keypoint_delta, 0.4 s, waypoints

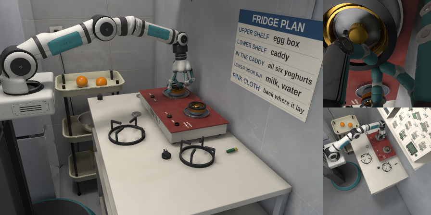R 127 502 1340, 13 99 -10, 78 -16 -61, 8, tips 0 -12 132, 97 -31 142, 6 10 132, -7 10 132, -89 -29 145. Base. Camera 626, 1 42 91, 100 -2 0

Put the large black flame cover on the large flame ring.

R508509494496499504483504514t500512490i503499498m494488490r508490490l500500500 B500500500
